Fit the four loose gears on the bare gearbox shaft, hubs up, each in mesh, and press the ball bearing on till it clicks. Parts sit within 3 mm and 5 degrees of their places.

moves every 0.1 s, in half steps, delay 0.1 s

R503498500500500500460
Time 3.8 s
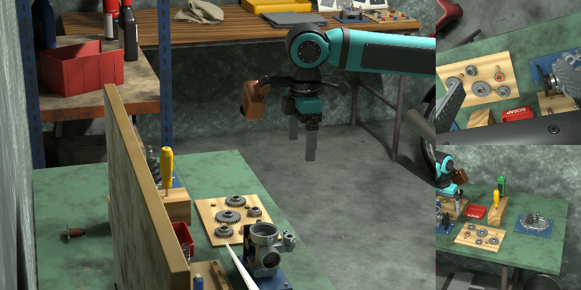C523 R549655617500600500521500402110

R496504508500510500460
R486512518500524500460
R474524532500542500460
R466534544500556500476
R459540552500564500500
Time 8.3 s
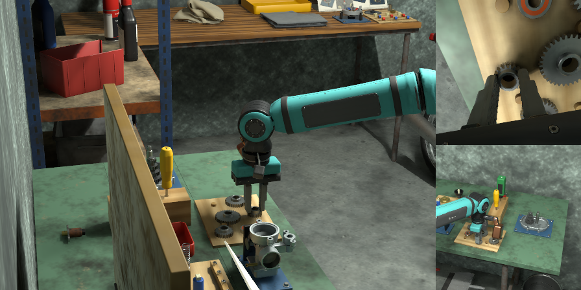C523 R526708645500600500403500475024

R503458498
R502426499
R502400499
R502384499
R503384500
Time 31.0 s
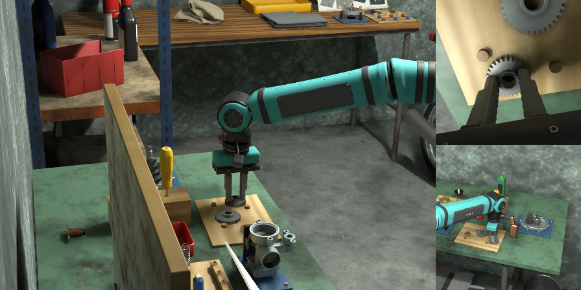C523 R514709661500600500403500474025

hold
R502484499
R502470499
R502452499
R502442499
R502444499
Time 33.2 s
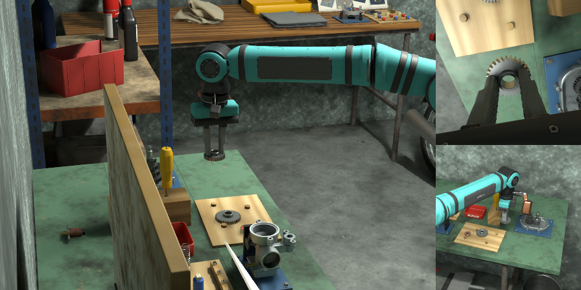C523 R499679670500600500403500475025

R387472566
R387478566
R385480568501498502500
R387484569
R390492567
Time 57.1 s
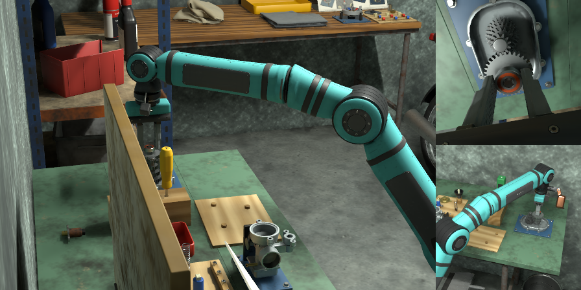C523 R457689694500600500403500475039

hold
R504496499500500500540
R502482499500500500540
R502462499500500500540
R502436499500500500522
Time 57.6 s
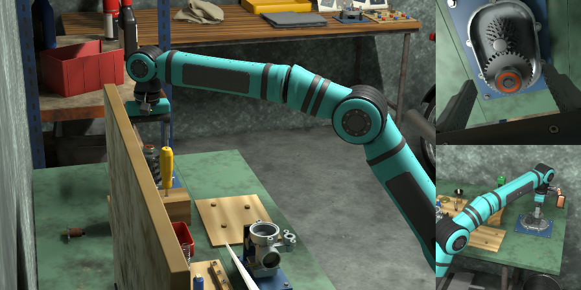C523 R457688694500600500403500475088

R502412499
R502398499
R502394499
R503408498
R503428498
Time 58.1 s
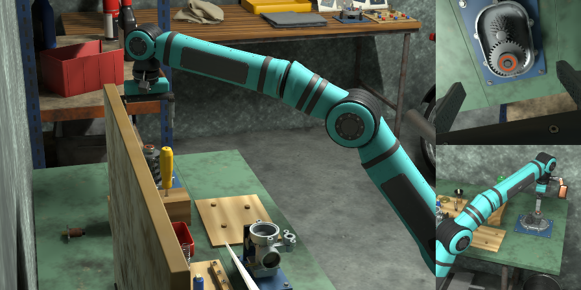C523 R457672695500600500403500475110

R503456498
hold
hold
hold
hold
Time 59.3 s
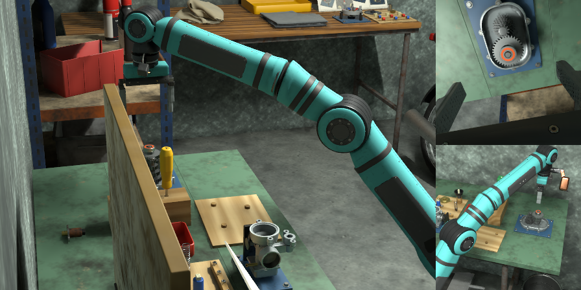C523 R457663694500600500403500475110

done
